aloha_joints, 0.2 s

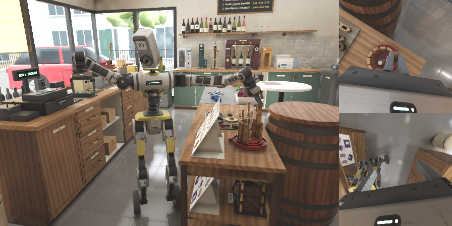R joints 19 121 -4 102 123 -99 8, 302 -453 376, 0 0 -100, 0 -100 0, 110. L joints 90 53 -68 53 -136 102 75, 522 592 291, 3 52 -85, 100 -6 -1, 11. Torso joints 425. Base. Camera 1791 -193 645, -94 17 -28, 18 98 -2
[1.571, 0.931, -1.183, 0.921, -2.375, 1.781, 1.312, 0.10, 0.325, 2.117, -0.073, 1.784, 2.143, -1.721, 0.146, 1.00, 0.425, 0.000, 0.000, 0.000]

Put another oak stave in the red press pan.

[1.522, 0.859, -1.188, 0.890, -2.361, 1.683, 1.275, 0.00, 0.326, 2.117, -0.073, 1.785, 2.144, -1.721, 0.146, 1.00, 0.425, 0.000, 0.000, 0.000]
